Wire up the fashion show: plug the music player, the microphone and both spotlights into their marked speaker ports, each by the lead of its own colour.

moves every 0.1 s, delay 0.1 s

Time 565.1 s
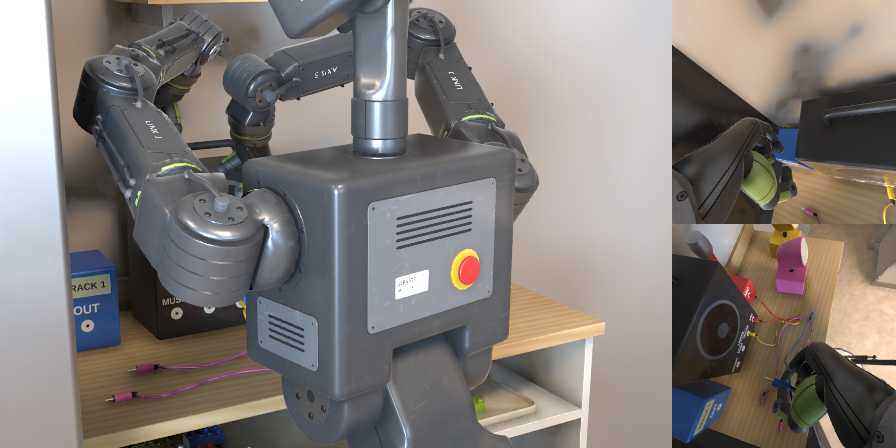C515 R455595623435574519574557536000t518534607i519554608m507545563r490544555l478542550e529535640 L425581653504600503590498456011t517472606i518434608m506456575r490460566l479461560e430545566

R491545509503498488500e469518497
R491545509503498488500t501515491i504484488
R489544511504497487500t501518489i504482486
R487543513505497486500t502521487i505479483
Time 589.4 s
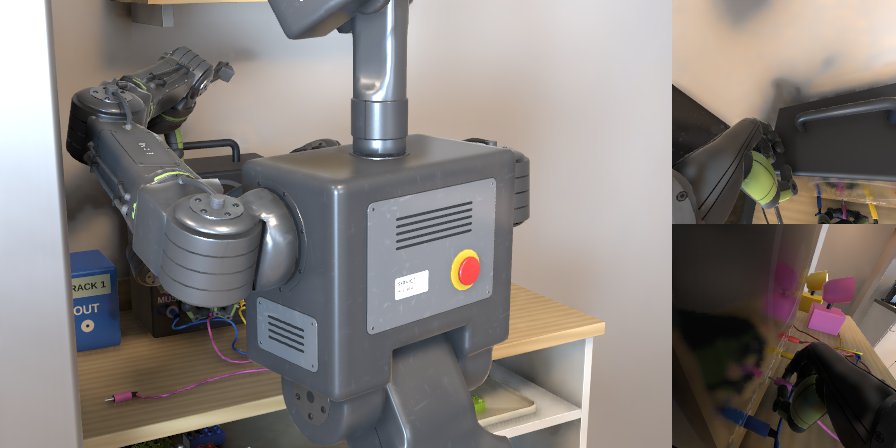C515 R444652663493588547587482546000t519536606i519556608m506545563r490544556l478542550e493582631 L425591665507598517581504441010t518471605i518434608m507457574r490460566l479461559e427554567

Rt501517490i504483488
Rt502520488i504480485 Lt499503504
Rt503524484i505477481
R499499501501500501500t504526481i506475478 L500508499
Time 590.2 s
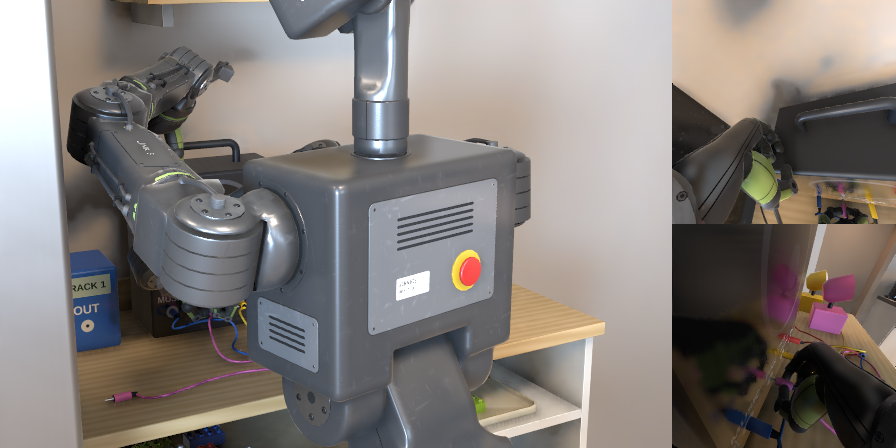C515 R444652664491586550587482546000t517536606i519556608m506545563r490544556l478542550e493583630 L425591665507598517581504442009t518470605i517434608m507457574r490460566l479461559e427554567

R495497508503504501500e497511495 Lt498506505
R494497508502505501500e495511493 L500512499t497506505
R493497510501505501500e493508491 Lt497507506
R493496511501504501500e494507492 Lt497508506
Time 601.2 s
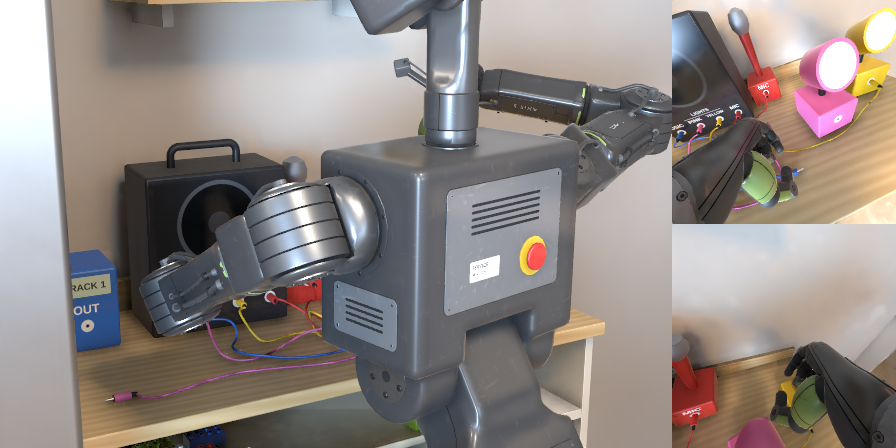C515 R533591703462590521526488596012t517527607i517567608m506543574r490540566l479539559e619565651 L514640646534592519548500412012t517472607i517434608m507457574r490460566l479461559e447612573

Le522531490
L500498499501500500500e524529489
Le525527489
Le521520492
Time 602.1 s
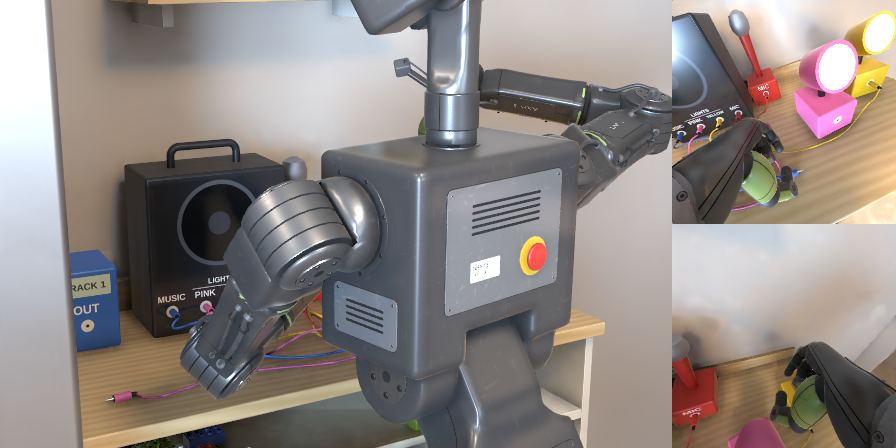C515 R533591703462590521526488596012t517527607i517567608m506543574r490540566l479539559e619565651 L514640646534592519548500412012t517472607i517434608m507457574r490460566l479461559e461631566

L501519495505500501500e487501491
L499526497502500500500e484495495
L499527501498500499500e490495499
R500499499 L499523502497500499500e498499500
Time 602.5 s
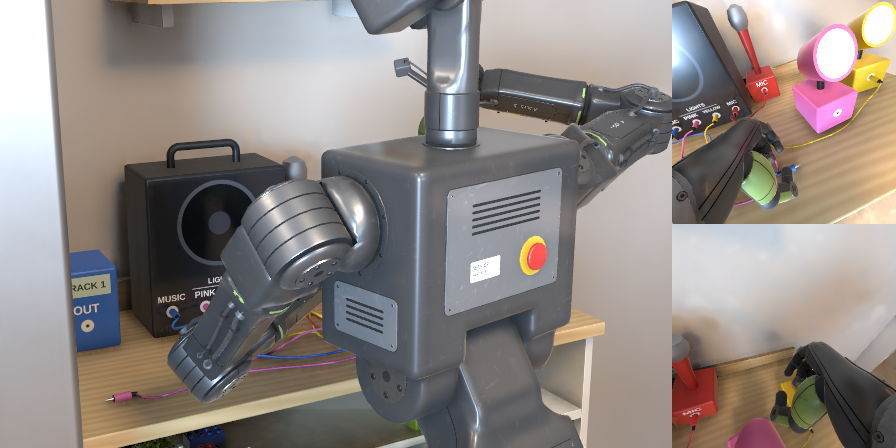C515 R533591703462590521526488596012t517527607i517567608m506543574r490540566l479539559e619565651 L514647645533592522548504412013t517473607i517434608m507457574r490460566l479461559e456631563

L500518500497500500500
L500509498499500500500
hold
hold
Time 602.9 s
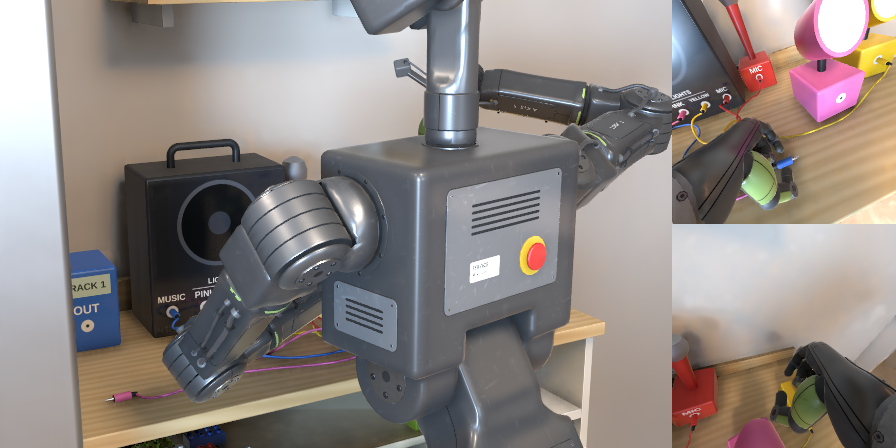C515 R533592703462590521526488596012t517527607i517567608m506543574r490540566l479539559e619565651 L514655646534592519548500412013t517473606i517434608m507457574r490460566l479461559e455631563

L500499499
L500500500
L498505501500499500500
L495511501500498500500
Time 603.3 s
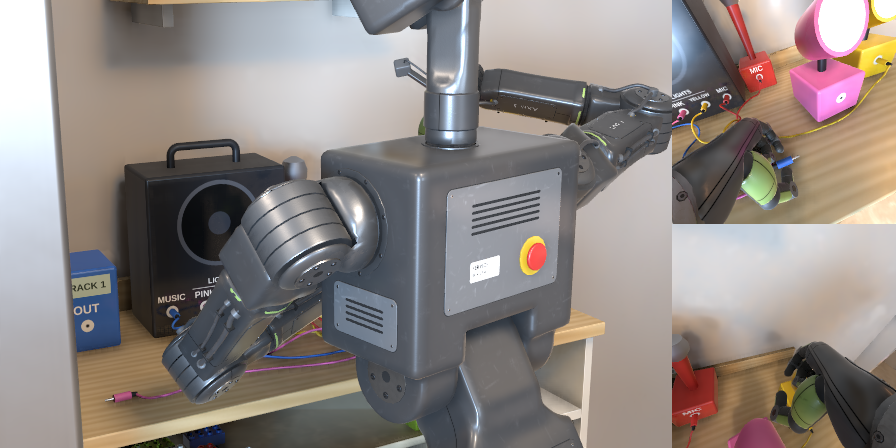C515 R533591703462590521526488596012t517527607i517567608m506543574r490540566l479539559e619565651 L514656646534592519548500412013t517473606i517434608m507457574r490460566l479461559e455631563

L496511500
L498507499
L500505499
L500504499
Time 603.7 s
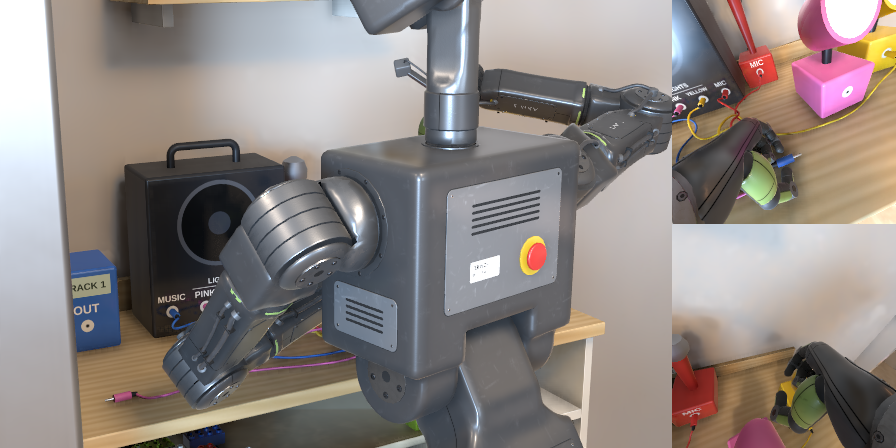C515 R533591703462590521526488596012t517527607i517567608m506543574r490540566l479539559e619565651 L512660646534592520550500413013t517473606i517434608m507457574r490460566l479461559e456632561

L500502499
L500503499
hold
hold
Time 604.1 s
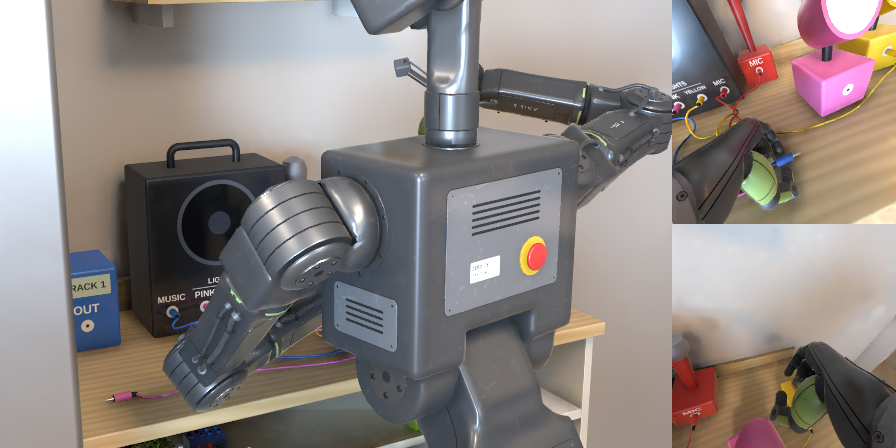C515 R533591703462590521526488596012t517527607i517567608m506543574r490540566l479539559e619565651 L512661646534592520550500413012t518473606i517434608m507457574r490460566l479461559e456633561

L500502499t500495501i501505501
L500501499
Li500505500
Li500505500
Lt499498500i500505500
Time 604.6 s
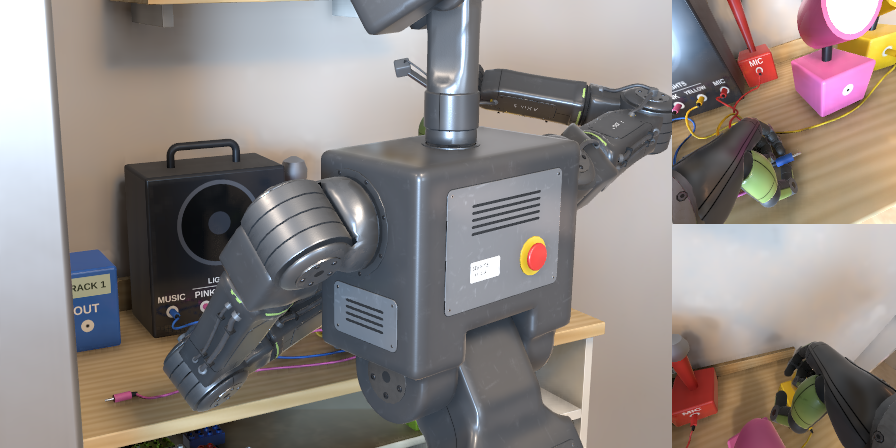C515 R533592703462590521526488596012t517527607i517567608m506543574r490540566l479539559e619565651 L512661646534592520550500413007t518469606i518438608m507457574r490460566l479461559e456633561

Lt499498500i500505500
Lt499497500i500505500
Lt500499499i501503499
Lt500493497i501508496m500500498r500500498l500500499
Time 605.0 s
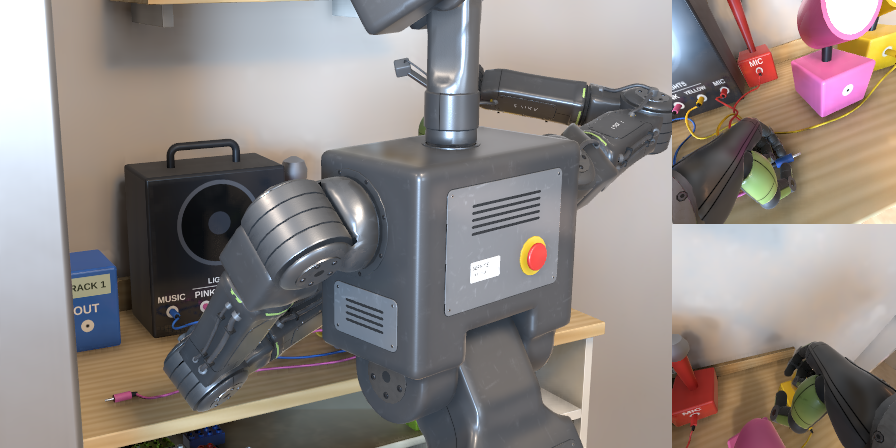C515 R533591703462590521526488596012t517527607i517567608m506543574r490540566l479539559e619565651 L512661647534592520550500413002t518467607i518443608m507457574r490460566l479461559e456633561

Lt501487493i503512492m500500497r500500497l500500497
Lt501486493i503513492m500500497r500500497
Lt501486493m500500497r500500497l501499497
Lt501483491i503515490m500500497r500500497
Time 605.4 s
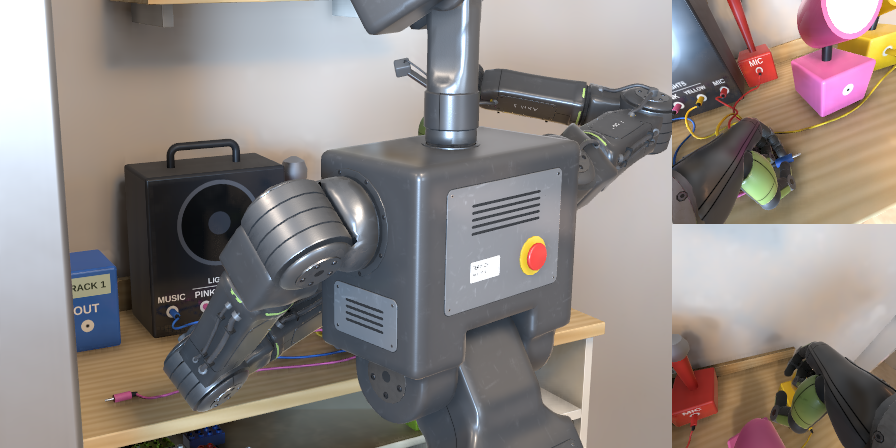C515 R533591703462590521526488596012t517527607i517567608m506543574r490540566l479539559e619565651 L512661647534592520550500413000t518466605i519445607m507457571r490460563l479461557e456633561

Lt503475484i505523483m500500497r500500497l500499498
Lt504473481i506525480m500500497r500500497l500500498
Lt504472480i506525479m500500497l500500498
L500500498i507526478m500500497r500499498l500499498
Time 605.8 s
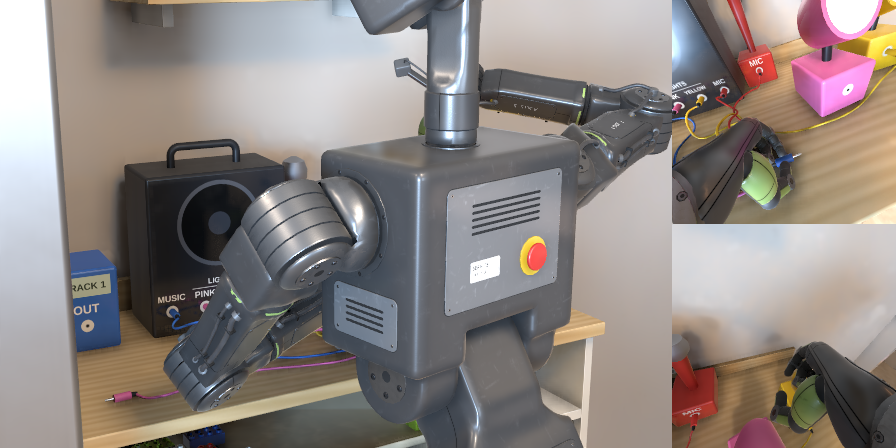C515 R533591703462590521526488596012t517527607i517567608m506543574r490540566l479539559e619565651 L512661647534592520550500413000t518465606i519445608m507456567r490460559l479459554e456633561

L499497498m500500497l500499498
L499494498
L500490499t503474481i506525479m500499498r499499498
L500488499t502478485i505522483m500499498l500499498
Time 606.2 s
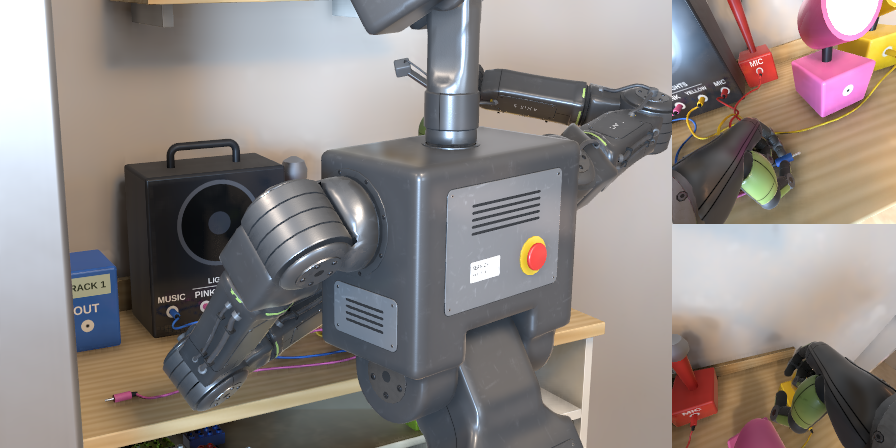C515 R533592703462590521526488596012t517527607i517567608m506543574r490540566l479539559e619565651 L512660646534592520550500413000t518464606i519444608m507456564r490459558l478459552e456633561

L500491499t502482488i504519487m500499498r500499498
L500496498t502486492i503515491m500499498r500499498
Li503514492m500499499r500498499
Lt502486492m500500501
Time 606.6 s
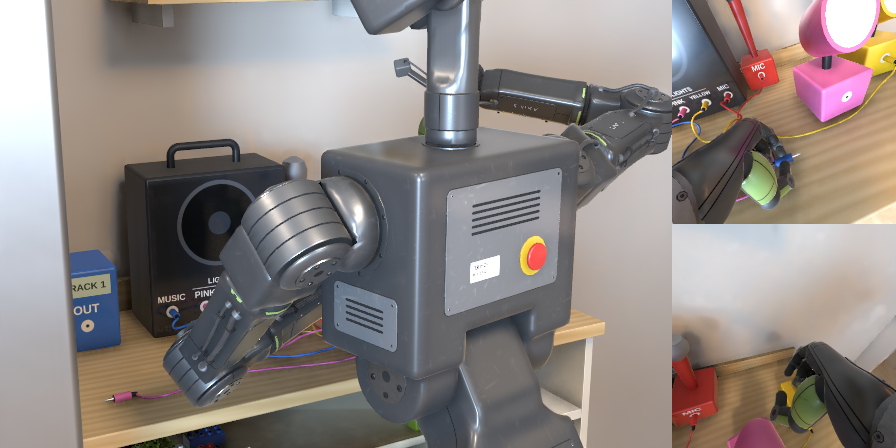C515 R533591703462590521526488596012t517527607i517567608m506543574r490540566l479539559e619565651 L512657646534592520550500413000t518464606i519445608m507455562r490458555l478458550e456632562

hold
L500499499
L500493499500498500500
L499483498500496499500e501494507
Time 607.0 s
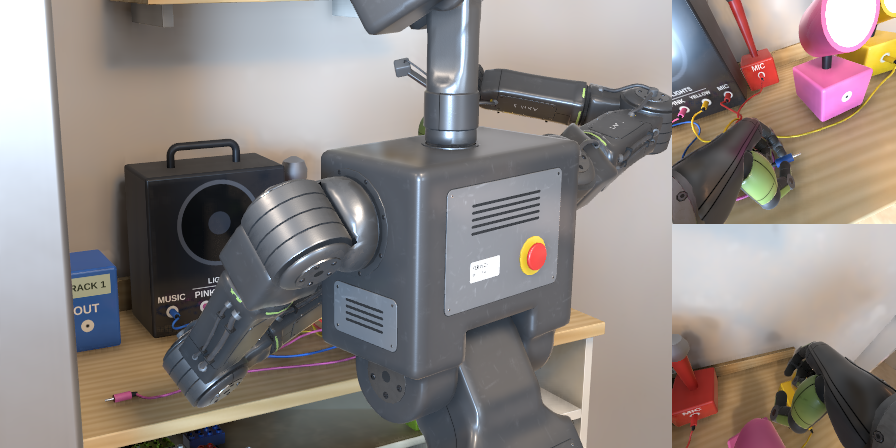C515 R533591703462590521526488596012t517527607i517567608m506543574r490540566l479539559e619565651 L512657646534592520550500414000t518465606i519445608m507455562r490457555l478458550e456632562

L495473497500492498500e495488511
L489466496500488497500e492483513
L483467494500485496500e493488509
L477472493500484495500t502484491i504515490r500500501l500501501e495494502
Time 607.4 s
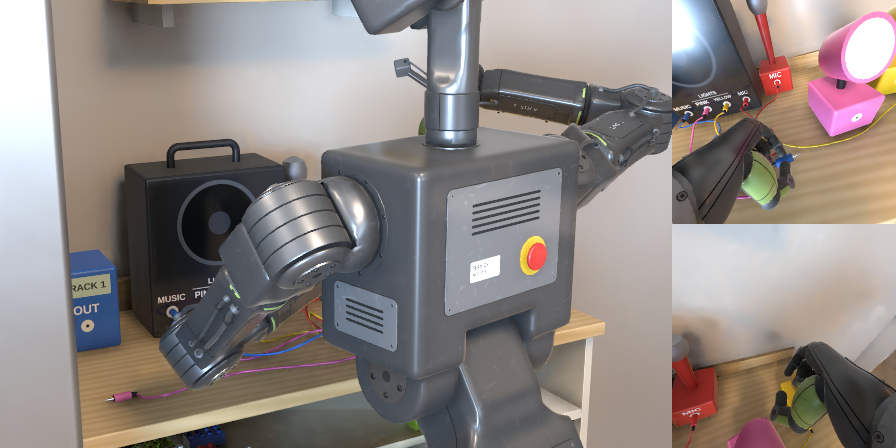C515 R533591703462590521526488596012t517527607i517567608m506543574r490540566l479539559e619565651 L509645646534591525562498422000t518465606i519445608m507455562r490457555l478458550e454628565

L471480491499483495500t502482489i504518488e494499497
L467485491499483495500t503479487i505520486e493501494
L464491490499483494500t503476484i505522483e491503490
L461495490498483494500t503477485i505522484e487501488
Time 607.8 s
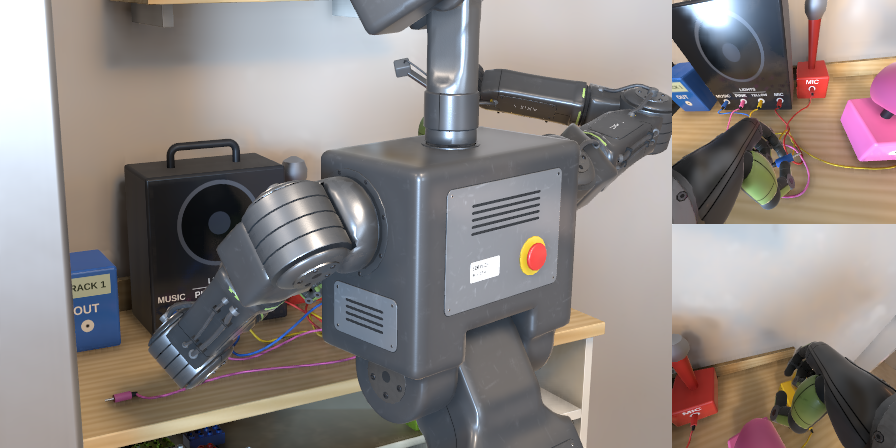C515 R533592703462590521526488596012t517527607i517567608m506543574r490540566l479539559e619565651 L496637642534588533579492440000t518465606i519445608m507455562r490457556l478458551e451626564

L458499490498483494500t502481488i504518487m500499499r500499499l500499499e477491488
L456501490498483495500t502485492i503515491e467482488
L453503490498483494500t502486492i503514491r500500499e466479485
L451504489497483494500m500501501l501500501e474488481
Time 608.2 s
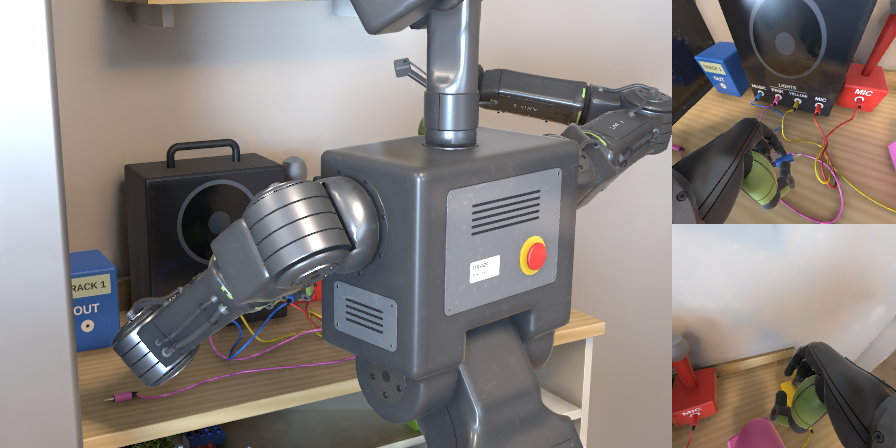C515 R533592703462590521526488596012t517527607i517567608m506543574r490540566l479539559e619565651 L477637638532586539591483463000t518465606i519445608m507454561r490456555l477458550e441623558

L450505489497483494500e482497479
L450507490498484494500e486501478
L450507491498484494500e488501479
L450507491498484494500e490500481
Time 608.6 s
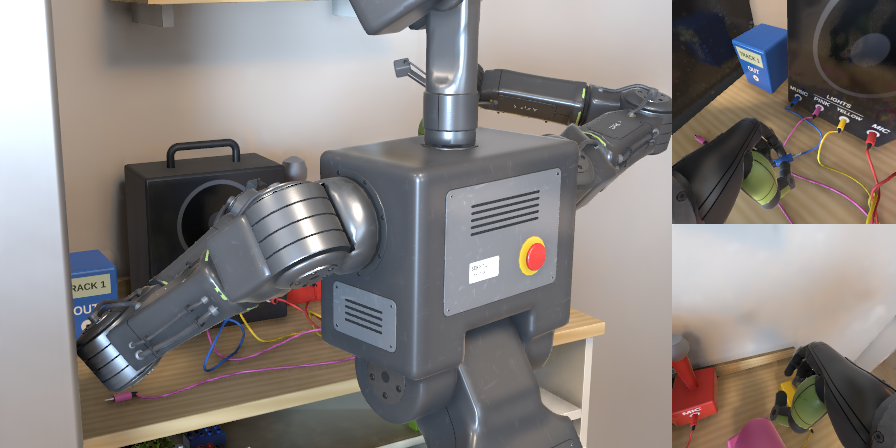C515 R533592703462590521526488596012t517527607i517567608m506543574r490540566l479539559e619565651 L455640634530584544595473487000t518465606i519445608m507455562r490456555l478458551e431620549

L450508491498483493500e491499483
L498499498500499500500t502484491i503515490r499500501
hold
L500499499500500500500
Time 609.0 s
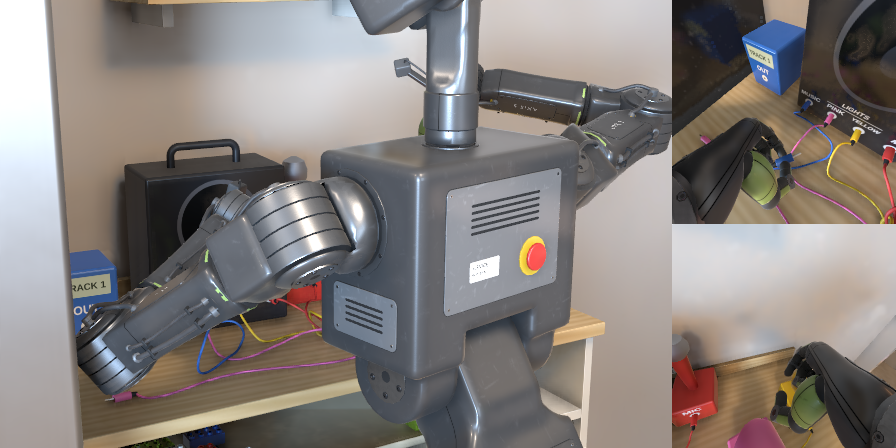C515 R533591703462590521526488596012t517527607i517567608m506543574r490540566l479539559e619565651 L452640634530584545595471491000t518465606i519445608m507455562r490457555l478458551e430621546

hold
hold
Lt502486492i503514491e504505501
Le514516501
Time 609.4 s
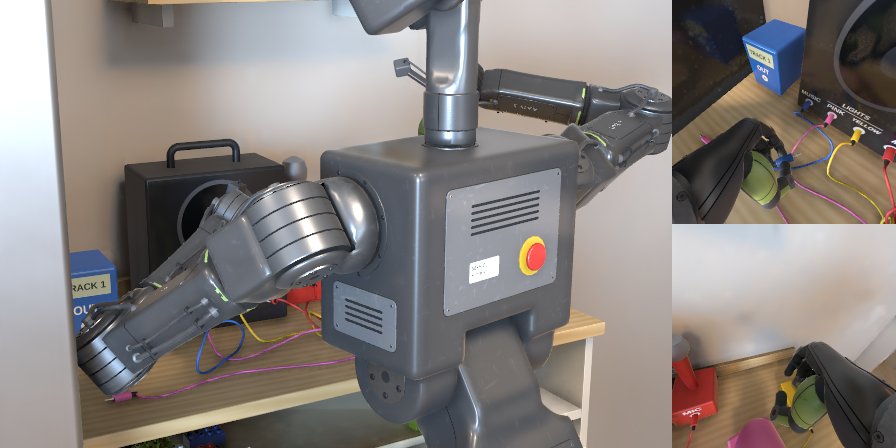C515 R533591703462590521526488596012t517527607i517567608m506543574r490540566l479539559e619565651 L452640634530584545595471491000t518465606i519445608m507455562r489456556l478458551e430621546

Li503514491e522524502
L501498499t502484491i503515490e526525503
Lt502486492i503514491e528523503
L500499499e525519503
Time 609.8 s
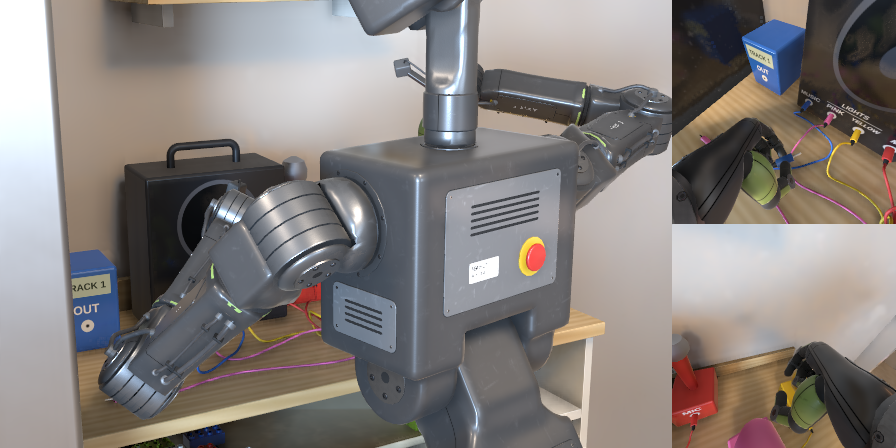C515 R533591703462590521526488596012t517527607i517567608m506543574r490540566l479539559e619566651 L452640634530584544595471491000t518465606i519445608m507455562r489456556l478458551e438629547

Le514510502
hold
hold
hold
hold
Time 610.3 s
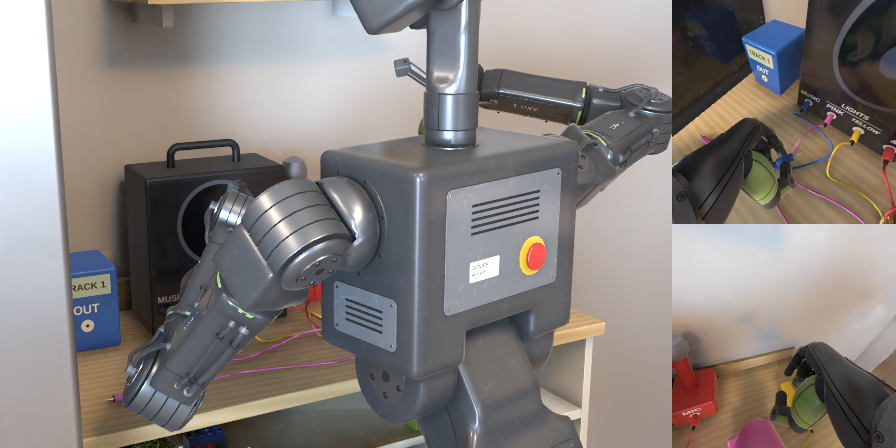C515 R533591703462590521526488596012t517527607i517567608m506543574r490540566l479539559e619565651 L452640634530584544595471491000t518465606i519445608m507455562r489456556l478458551e445634548

L485502497500494497500e490494496
L470505496499488495500e485492493
L463506495499486494500e489495494
L464507496499486493500e495498497
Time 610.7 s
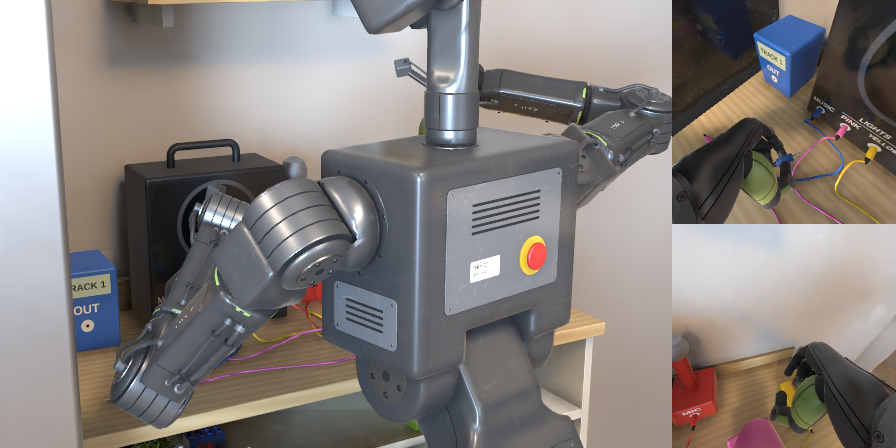C515 R533591703462590521526488596012t517527607i517567608m506543574r490540566l479539559e619565651 L444642633529583547594466502000t518465606i519445608m507455562r489456556l478458551e442632546

L465506496499485493500e497498499
L468505496498486494500e497497500
L481503497499492497500
L494501498500497499500
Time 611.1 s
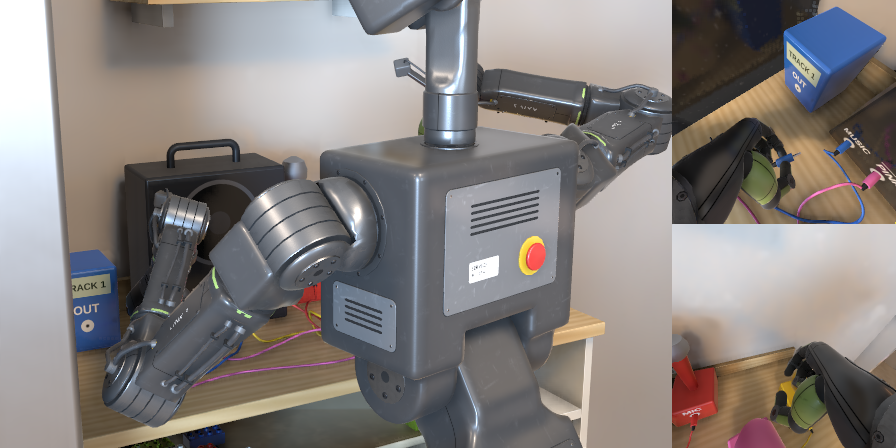C515 R533591703462590521526488596012t517527607i517567608m506543574r490540566l479539559e619565651 L430645632527582551588457522000t518465606i519445608m507455562r489456556l478458551e440631545

hold
L500499498
hold
L500498499e508505504
Le517510508
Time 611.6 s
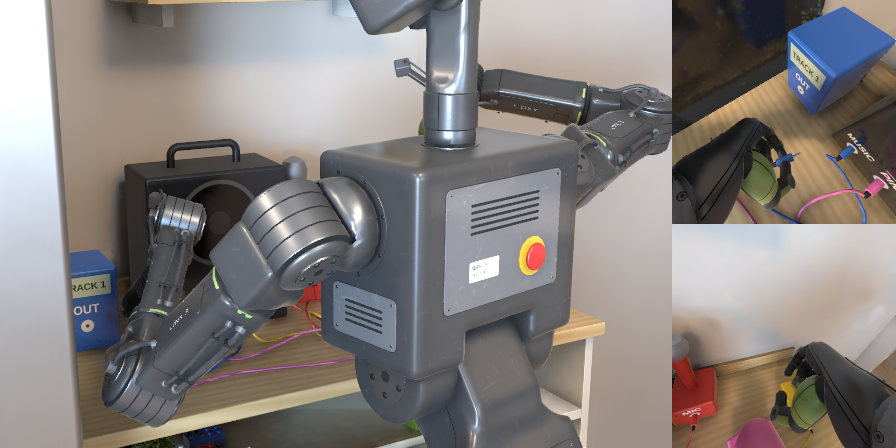C515 R533591703462590521526488596012t517527607i517567608m506543574r490540566l479539559e619565651 L429645632527582551588457522000t518465606i519445608m507455562r489456556l478458551e440631545

Le521512509
Le516508506
hold
hold
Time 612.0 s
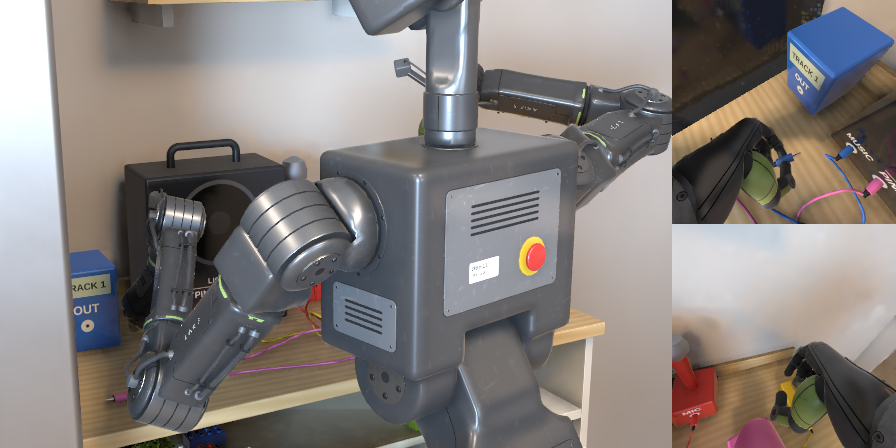C515 R533591703462590521526488596012t517527607i517567608m506543574r490540566l479539559e619565651 L429645632527582551588457522000t518465606i519445608m507455562r489456556l478458551e447635548

hold
L478504502499496500500e484489500
L456508504497491500500e470477499
L450509501497489499500t501484491i503515490e474478500
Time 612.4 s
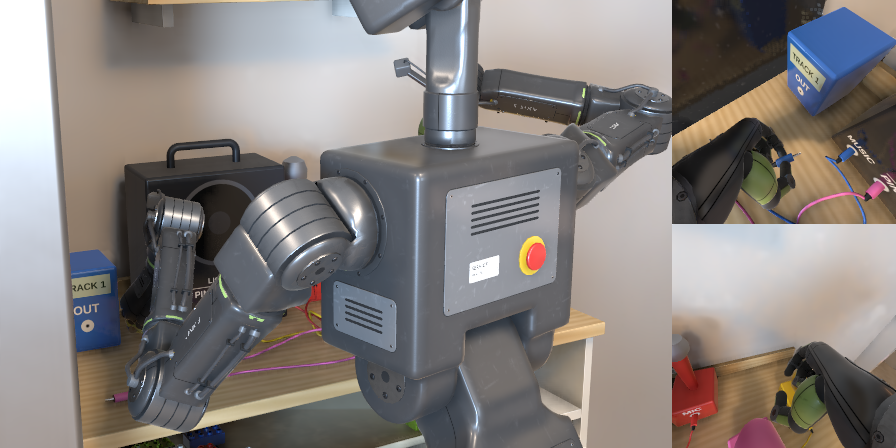C515 R533592703462590521526488596012t517527607i517567608m506543574r490540566l479539559e619565651 L426646632526582551587457525000t518465606i519445608m507455562r489456556l478458551e444634548

L455508497497490499500t502481489i504518488
L464507494498492500500t502479486i504520485
L472504493498494500500t503476484i505522483
L484502495499496500500
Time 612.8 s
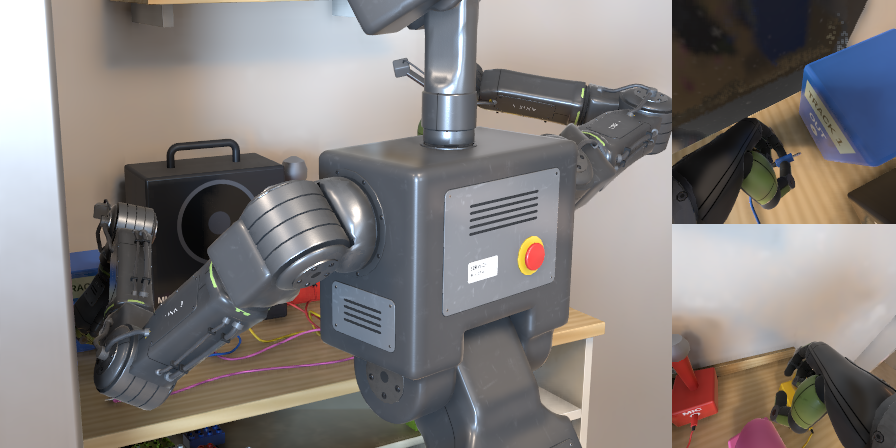C515 R533592703462590521526488596012t517527607i517567608m506543574r490540566l479539559e619565651 L406650632519584551582458539000t518465606i519445608m507455562r489456556l478458551e436627548

Lt503481488i504518487m500499499r500500499l500500499
Lt502485491i503515490
Lt502486492i503514491
L500499498
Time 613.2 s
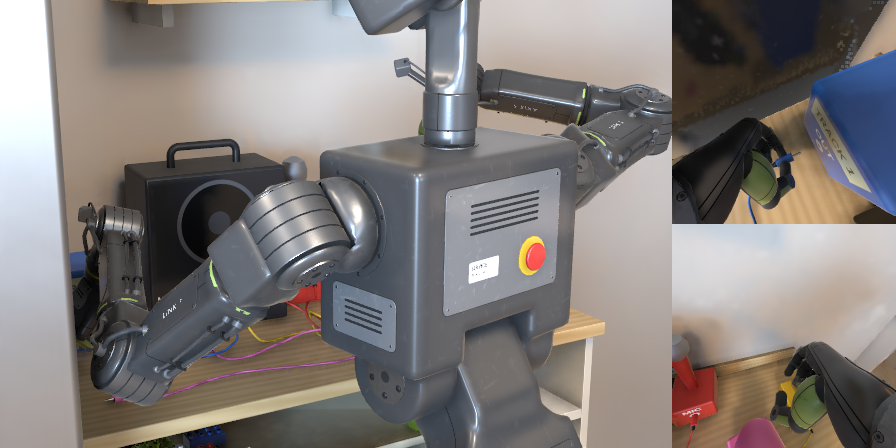C515 R533591703462590521526488596012t517527607i517567608m506543574r490540566l479539559e619566651 L402651631518584550580458542000t518465606i519445608m507454562r490457555l478458550e436626548

L498499497 B500498500
L495499495m500501501l501500501 B499494500
L492499494 B499491500
L492499494 B498489500
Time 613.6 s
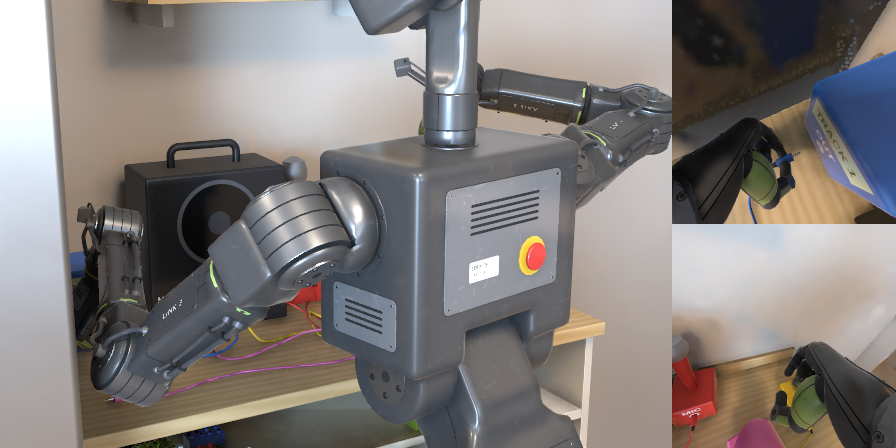C515 R533591703462590521526488596012t517527607i517567608m506543574r490540566l479539559e620565652 L402651630518584550580458542000t518465606i519445608m507454562r490457555l478458550e436626548

L492498494 B498488500
L492499493 B498489500
L493499494 B499492500
L495500496 B499496500
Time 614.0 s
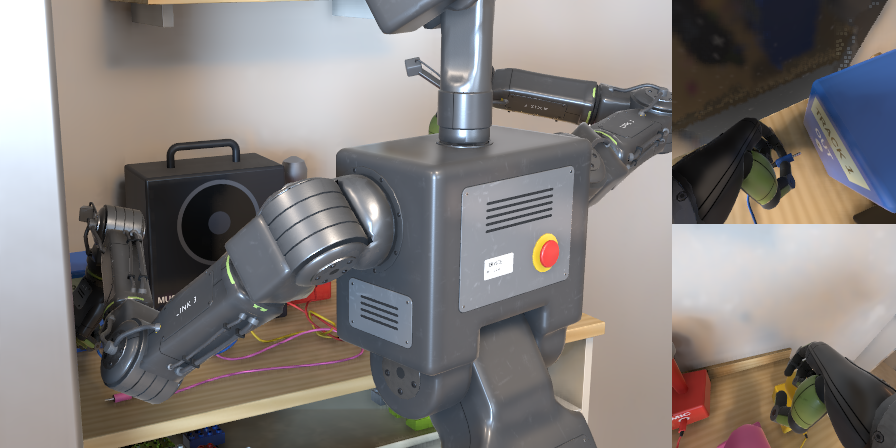C515 R538592706461590521526488596012t517527607i517567608m506543574r490540566l479539559e624566654 L402651631518585550581458542000t518465606i519445608m507455562r490457555l478458551e439625549

hold
hold
hold
hold
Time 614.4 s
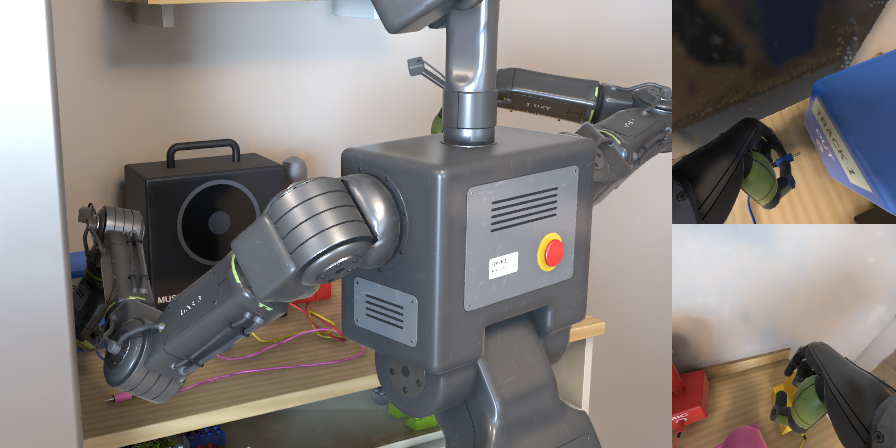C515 R539591707462590521526488596012t517527607i517567608m506543574r490540566l479539559e625565655 L402651630518584551580458542000t518465606i519445608m507455562r490457555l478458551e440625549

hold
L501498499
hold
hold
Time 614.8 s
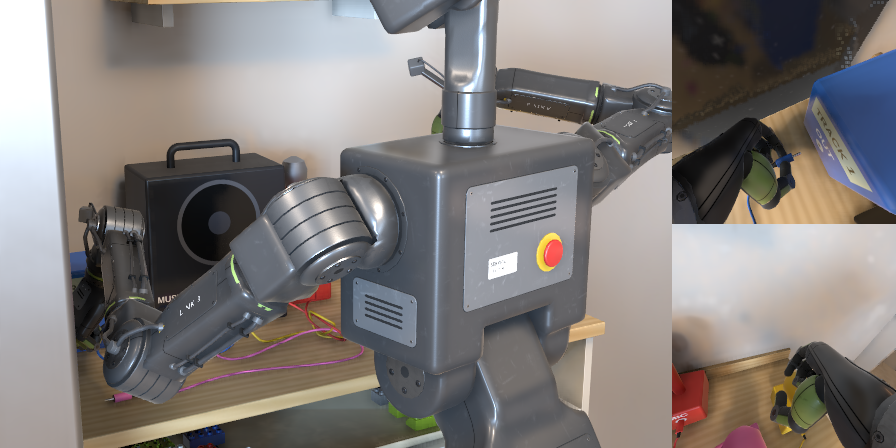C515 R539592707462590521526488596012t517527607i517567608m506543574r490540566l479539559e625566655 L402651631518585550580458542000t518465606i519445608m507455562r490457555l478458551e440625549

hold
hold
L497499505499501500500
L494499512498501499500
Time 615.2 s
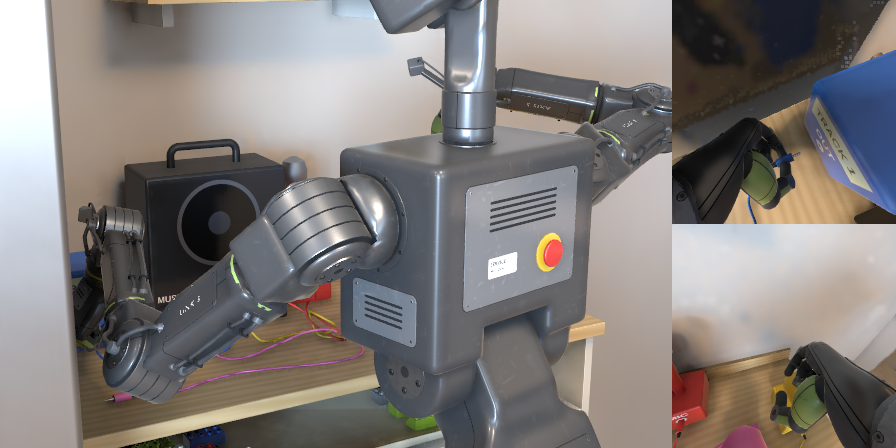C515 R539591707462590521526488596012t517527607i517567608m506543574r490540566l479539559e625565655 L402651630518584550580458542000t518465606i519445608m507455562r490457555l478458551e440625549

L493499513
L494499509
L496499505
L497499503
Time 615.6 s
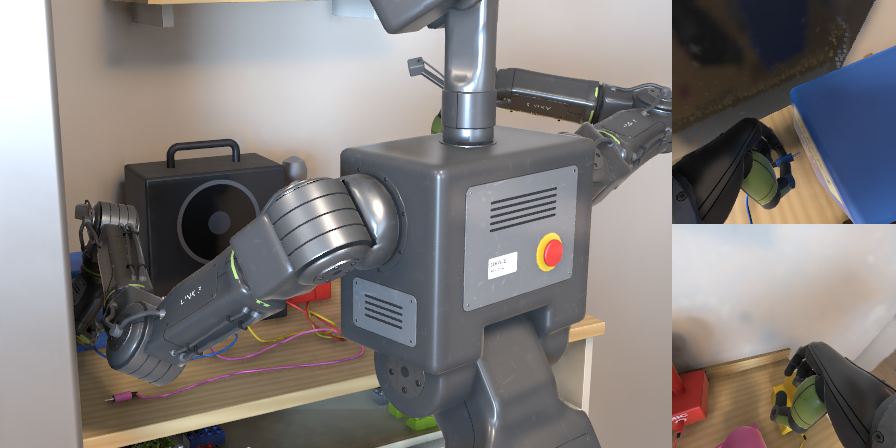C515 R539592707462590521526488596012t517527607i517567608m506543574r490540566l479539559e625565655 L399651636519585549580458542000t518465606i519445608m507455562r490457555l478458551e439621555

L498499503
L499498503
L499499502
L498499501
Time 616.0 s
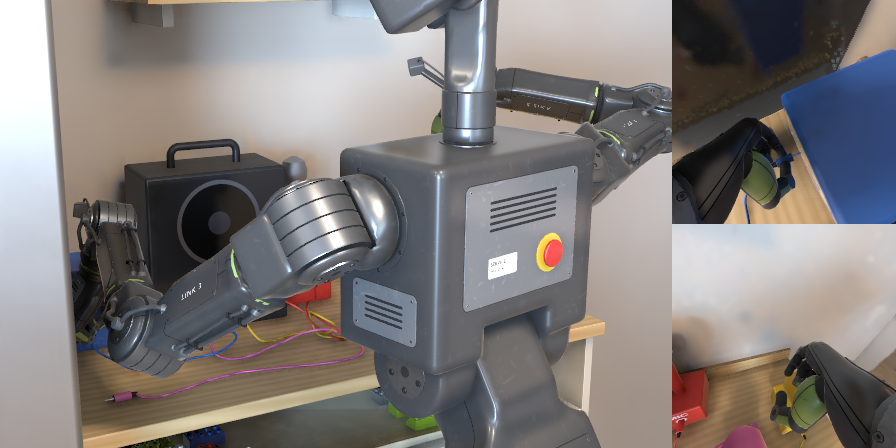C515 R539591707462590521526488596012t517527607i517567608m506543574r490540566l479539559e625566655 L398651638519585549580458542000t518465606i519445608m507455562r490457555l478458551e440620557

hold
hold
Lt502483490i504516489
Lt502484491i503515491
